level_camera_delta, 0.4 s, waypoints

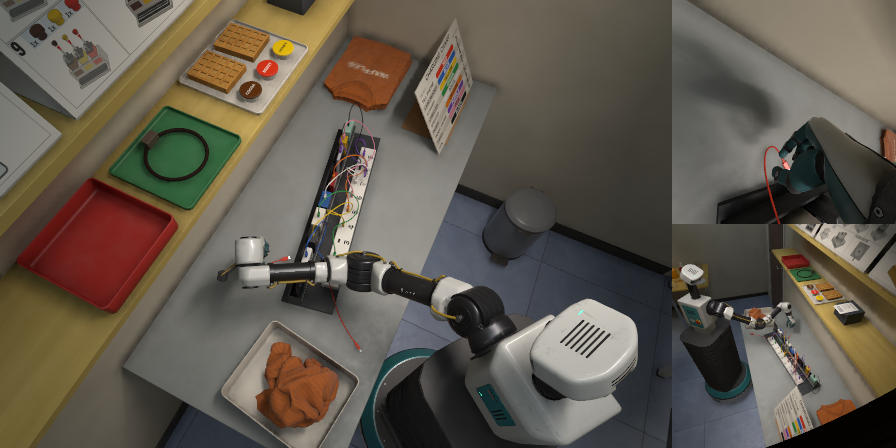R -200 1267 494, 39 91 -14, -54 34 77, 6, tips 15 32 124, 15 62 126, 6 44 74, -10 40 66, -21 39 59. Base. Camera 1352, 2 89 45, 100 -2 0

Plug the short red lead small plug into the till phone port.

R498509503517558517499t500501499i500500499m500500500r500500500l501500500 B500500500
